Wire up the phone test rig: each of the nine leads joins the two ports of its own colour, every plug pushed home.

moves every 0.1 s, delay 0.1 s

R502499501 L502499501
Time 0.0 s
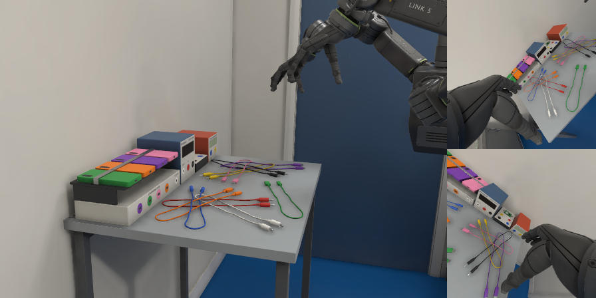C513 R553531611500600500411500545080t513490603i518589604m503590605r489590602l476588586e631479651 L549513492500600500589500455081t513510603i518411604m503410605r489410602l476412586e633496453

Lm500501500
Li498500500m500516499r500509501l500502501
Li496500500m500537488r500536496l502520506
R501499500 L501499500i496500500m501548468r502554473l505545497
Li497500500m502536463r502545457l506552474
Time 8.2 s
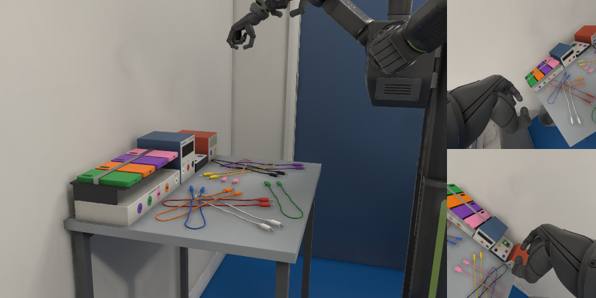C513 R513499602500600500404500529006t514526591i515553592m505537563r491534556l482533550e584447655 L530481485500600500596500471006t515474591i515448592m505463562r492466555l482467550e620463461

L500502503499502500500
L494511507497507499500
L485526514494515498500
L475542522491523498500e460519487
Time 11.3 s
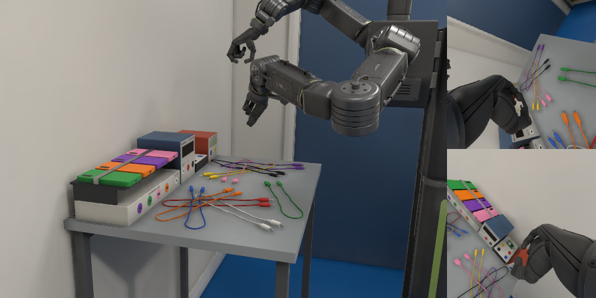C513 R514516610500600500400500503009t514524591i515555592m505537563r491534556l482533550e585457671 L518551557460591512471500404006t515474591i515448592m505463562r492466555l482467550e566525469

R510570535500467501500e510546544
R510570535500467501500e510547538
R509571536500467501500e510546532
R509571536499467501500
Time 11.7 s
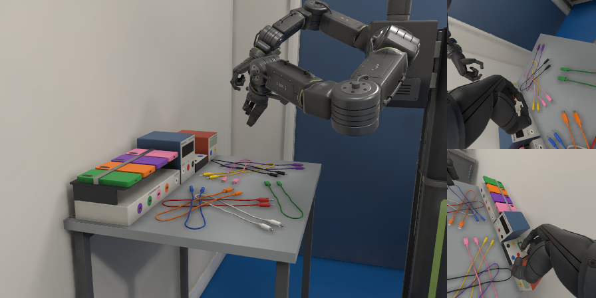C513 R517539622499600500406499465009t514524591i515555592m505537563r491534556l482533550e588473684 L518551557460591512471500404006t515474591i515448592m505463562r492466555l482467550e566525469

R509571536499467501500
R508570536499467501500
R508570537500468501500
R508570536500467502500
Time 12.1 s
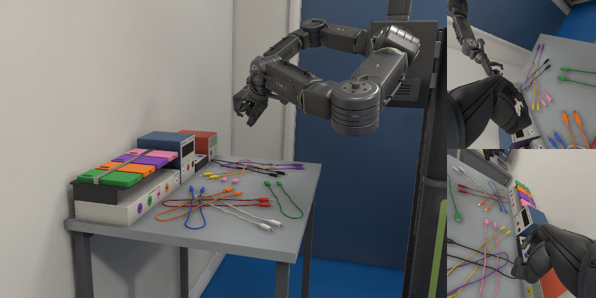C513 R520566635500600498429498429009t514524591i515555592m505537563r491534556l482533550e591491691 L518551557460591512471500404006t515474591i515448592m505463562r492466555l482467550e566525469

R509569535499467502500
R509562531499470502500
R508553527499474501500e499547489
R506539519500481501500e495531488
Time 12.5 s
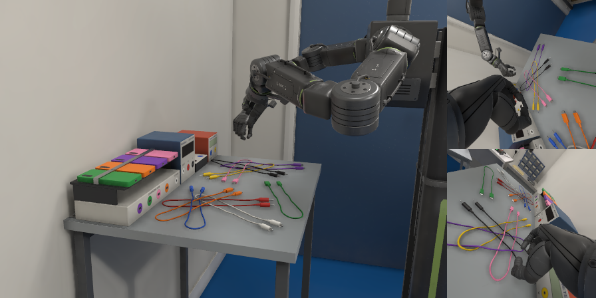C513 R522586645499600497454497411009t514524591i515555592m505537563r491534556l482533550e594513691 L519551557460591512471500404006t515474591i515448592m505463562r492466555l482467550e566525469

R504526512500487501500e495519490
R503514506500493501500
hold
hold
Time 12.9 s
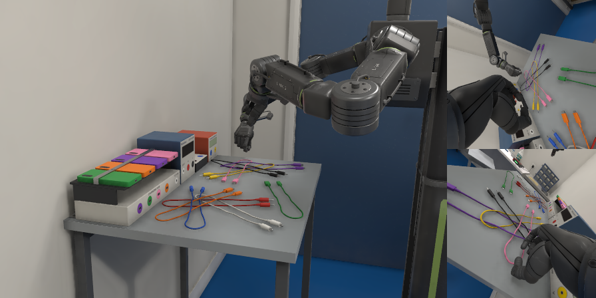C513 R523595649499600496468496405009t514524591i515555592m505537563r491534556l482533550e593518689 L518551557460591512471500404006t515474591i515448592m505463562r492466555l482467550e566525469

hold
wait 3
R500499500
hold
hold
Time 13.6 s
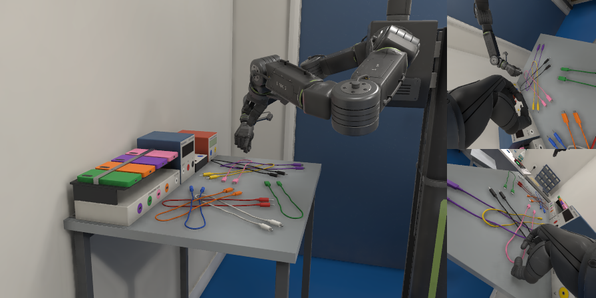C513 R523595650499600497468496405009t514524591i515555592m505537563r491534556l482533550e592518689 L518551557460591512471500404006t515474591i515448592m505463562r492466555l482467550e566525469

hold
R500507499
R500515499
R500520500
R500520500
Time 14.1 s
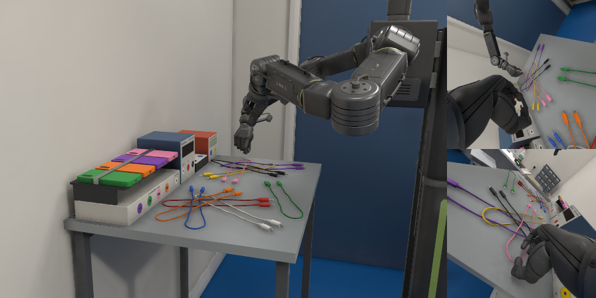C513 R523598649499600496468496405009t514524591i515555592m505537563r491534556l482533550e592521687 L519551557460591512471500404006t515474591i515448592m505463562r492466555l482467550e566525469

R500516501
R501512500
hold
hold
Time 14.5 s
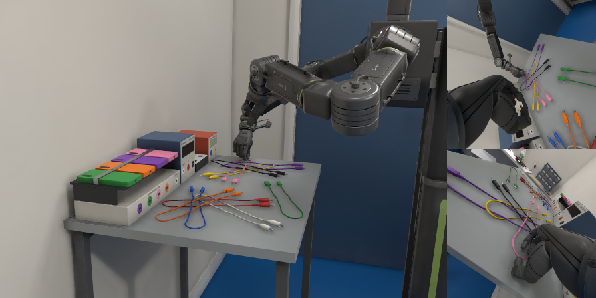C513 R522603649499600496468496405009t514524590i515555592m505537563r491534556l482533550e591524685 L518551557460591512471500404006t515474591i515448592m505463562r492466555l482467550e566525469

hold
Rt500505500i500495500
hold
Ri500495500
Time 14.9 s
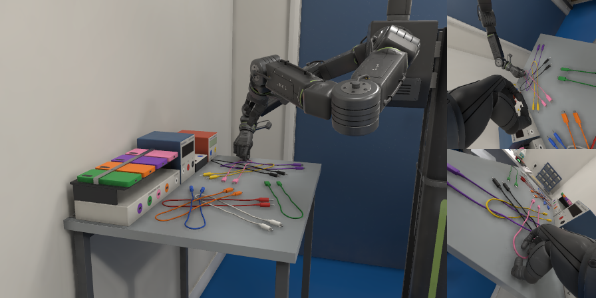C513 R522603649499600497468496405004t514527590i515552592m505537563r491534556l482533550e591524685 L519551557460591512471500404006t515474591i515448592m505463562r492466555l482467550e566525469

Ri500495500
Ri500495500
Ri500495500
Rt500502500i500495500
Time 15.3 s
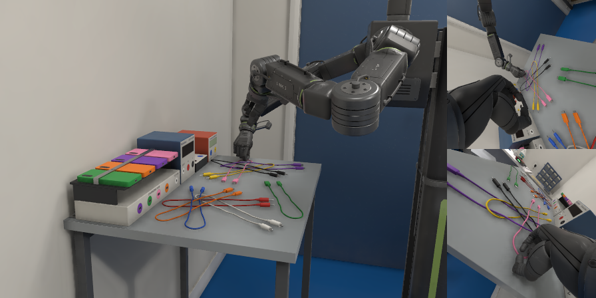C513 R522603649499600497468496405000t514529590i516546591m505537563r491534556l482533550e591524685 L519551557460591512471500404006t515474591i515448592m505463562r492466555l482467550e566525469

Rt500504500i500496500
Ri500496499
Rt500504500i500496499
Rt500504500
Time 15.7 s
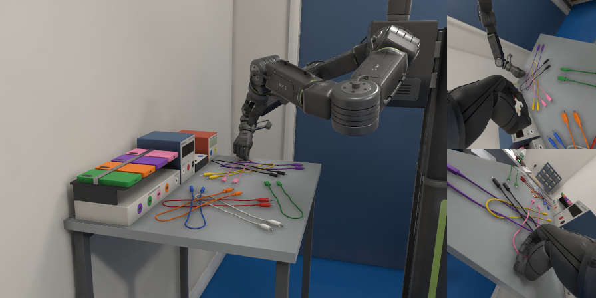C513 R522603649499600497468496405000t514532591i516543592m505537563r491534556l482533550e591524685 L519551557460591512471500404006t515474591i515448592m505463562r492466555l482467550e566525469

Ri501496499
Rt500501499i500498499
Rt501504497i501496497m500500498r500500498l501500499
Rt501505497i501495497m500500497l501500498
Rr500500497
Rm500500497l500500498
Rm500500497r500500498l500500498
Rr500500498
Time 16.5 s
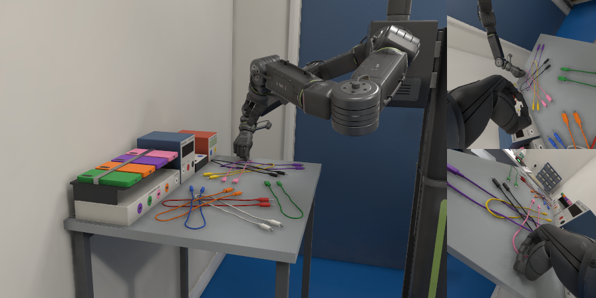C513 R522603649499600497468496405000t514532590i516543592m505537558r492533552l482533547e591524685 L519551557460591512471500404006t515474591i515448592m505463562r492466555l482467550e566525469

Rm500500497r500500498l500500498
Rr500500498
Rm500500497r500500498l500501498
R502500500r500501498
R502497500m500501499
R502493500
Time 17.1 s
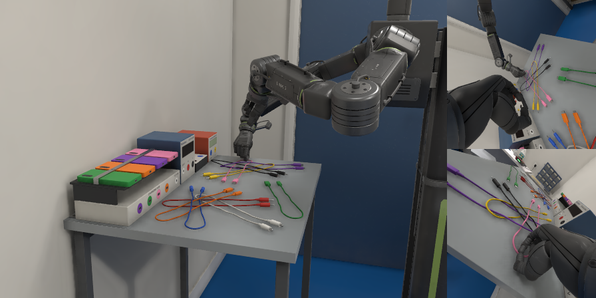C513 R522603649499600497468496405000t514532591i516543592m506537554r492534549l482534544e591524685 L518551557460591512471500404006t515474591i515448592m505463562r492466555l482467550e566525469

R501481500r500501499
R501471500e501481509
R501466500r500501499
R501468500
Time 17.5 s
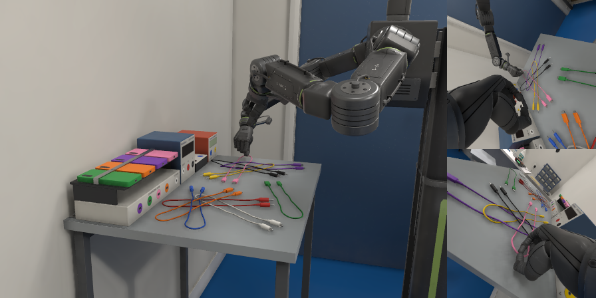C513 R522594649499600497468497405000t514532591i516543592m506538554r492535548l482534544e592519688 L519551557460591512471500404006t515474591i515448592m505463562r492466555l482467550e566525469

R501475500
R501483500
R501490500
hold
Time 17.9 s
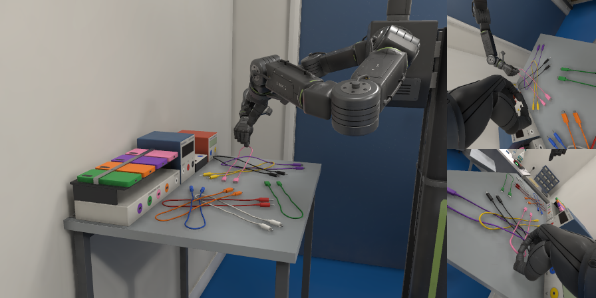C513 R522589649499600497468497405000t514532591i516543592m506538554r492535548l482534544e593515690 L518551557460591512471500404006t515474591i515448592m505463562r492466555l482467550e566525469

hold
hold
hold
hold
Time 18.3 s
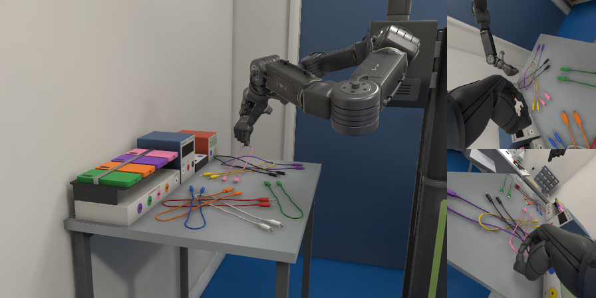C513 R522589649499600497468496405000t514532591i516543592m506538554r492535548l482534544e593515690 L518551557460591512471500404006t515474591i515448592m505463562r492466555l482467550e566525469

hold
R501492498499500501500
R502482496497500501500
R502465493494500502500
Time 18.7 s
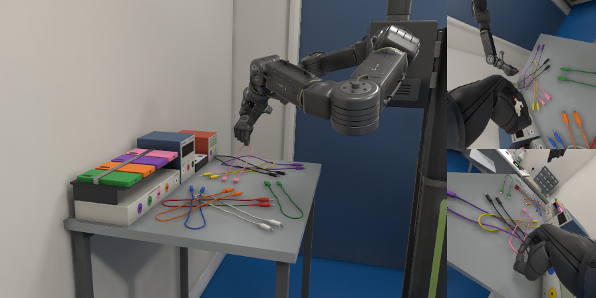C513 R522585649498600495468494405000t514532591i516543592m506538554r492535548l482534544e594514691 L518551557460591512471500404006t515474591i515448592m505463562r492466555l482467550e566525469

R503449490492500503500e510482511
R503434486489500504500e513477513
R503425484487500504500e512475512
R504420483486499504500
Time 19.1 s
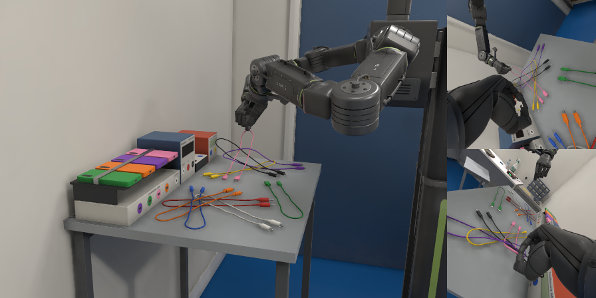C513 R523567644494599485469484407000t514532591i516543592m506538554r492535548l482534544e598507695 L519551557460591512471500404006t515474591i515448592m505463562r492466555l482467550e566525469

R504418482486499504500
R504418482486499504500
R504419482486500504500e507481505
R504419482486500504500e505480504
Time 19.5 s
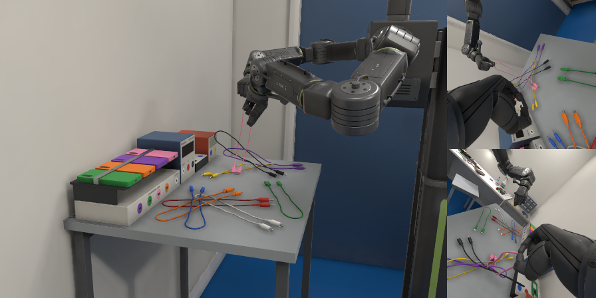C513 R523536637489594468470466411000t514532591i516543592m506538554r492535548l482534544e602501698 L518551557460591512471500404006t515474591i515448592m505463562r492466555l482467550e566525469

R503419482486500504500e504480502
R504419482486500504500e500484500
R504419482485500504500e496489498
R504419482485499505500e495492497
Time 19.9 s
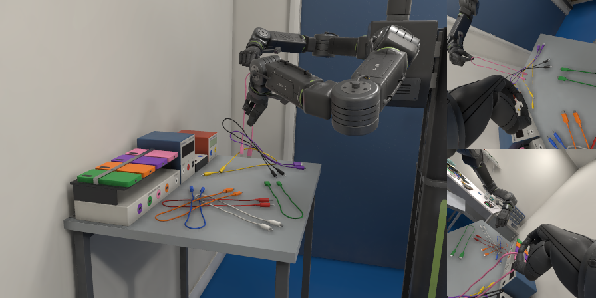C513 R524509631484587453472451417000t514532591i516543592m506538554r492535548l482534544e603494698 L519551557460591512471500404006t515474591i515448592m505463562r492466555l482467550e566525469

R504419482486499505500e491496495
R503419482486500505500e485498492
R504420482486500504500e482498490
R504424483486500504500e481496489
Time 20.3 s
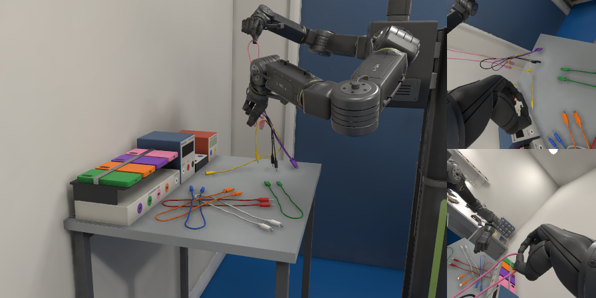C513 R525482624480578440476437426000t514532591i516543592m506538554r492535548l482534544e599493696 L518551557460591512471500404006t515474591i515448592m505463562r492466555l482467550e566525469

R503429484487500504500e480494487
R503437485488500504500e479494486
R503445487490500503500
R503455489492500503500
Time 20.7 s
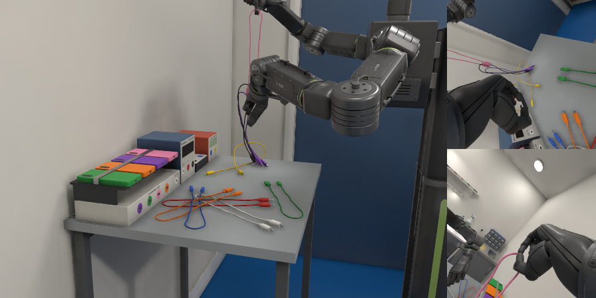C513 R525461619477569431478428435000t514532591i516543592m506538554r492535548l482534544e593490692 L518551557460591512471500404006t515474591i515448592m505463562r492466555l482467550e566525469

R503464492493500502500
R502475495495500502500
R502483496
R501491498498500501500
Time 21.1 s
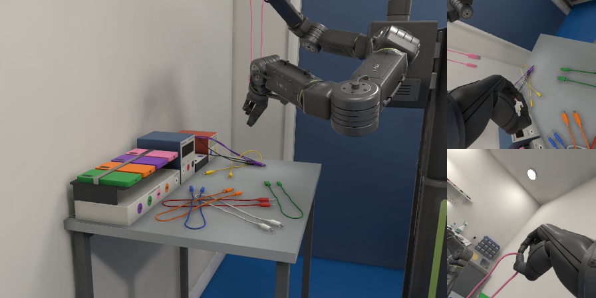C513 R525453617476565428480424438000t514532591i516543592m506538554r492535548l482534544e590487690 L519551557460591512471500404006t515474591i515448592m505463562r492466555l482467550e566525469

hold
hold
hold
hold
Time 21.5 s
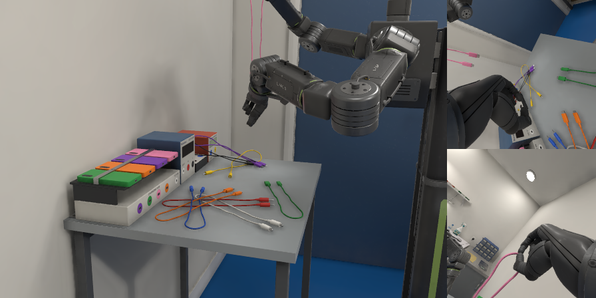C513 R525452617476564427480423439000t514532591i516543592m506538554r492535548l482534544e590487690 L518551557460591512471500404006t515474591i515448592m505463562r492466555l482467550e566525469

hold
hold
R503500501
hold
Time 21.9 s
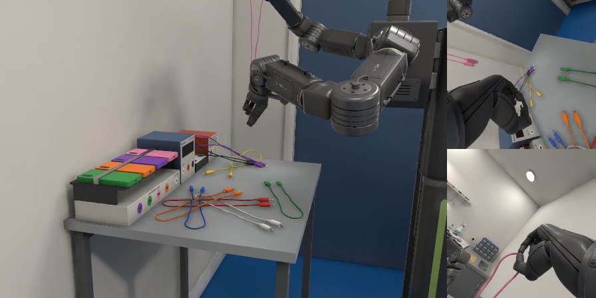C513 R525452617476564427480423439000t514532591i516543592m506538554r492535548l482534544e590487690 L518551557460591512471500404006t515474591i515448592m505463562r492466555l482467550e566525469

hold
hold
hold
hold
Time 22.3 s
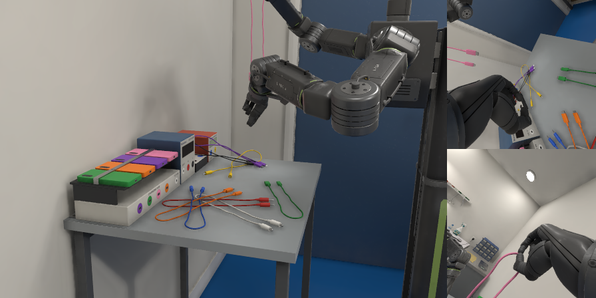C513 R526452617476564427480423439000t514532591i516543592m506538554r492535548l482534544e590487690 L518551557460591512471500404006t515474591i515448592m505463562r492466555l482467550e566525469

hold
hold
hold
hold
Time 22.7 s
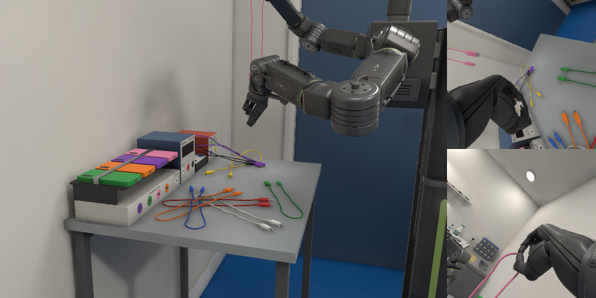C513 R525452617476564427480423439000t514532591i516543592m506538554r492535548l482534544e590487690 L518551557460591512471500404006t515474591i515448592m505463562r492466555l482467550e566525469

hold
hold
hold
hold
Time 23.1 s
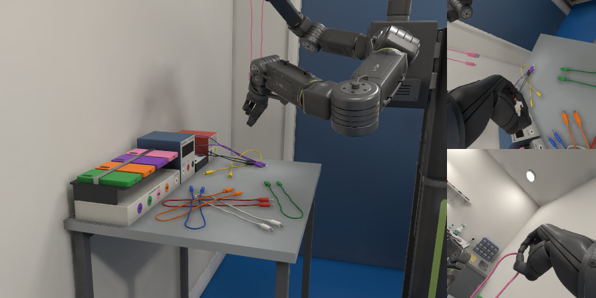C513 R525452617476564427480423439000t514532591i516543592m506538554r492535548l482534544e590487690 L518551557460591512471500404006t515474591i515448592m505463562r492466555l482467550e566525469

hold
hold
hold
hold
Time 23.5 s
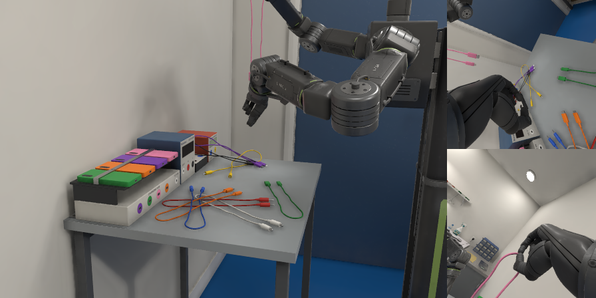C513 R525452617476564427480423439000t514532591i516543592m506538554r492535548l482534544e590487690 L518551557460591512471500404006t515474591i515448592m505463562r492466555l482467550e566525469

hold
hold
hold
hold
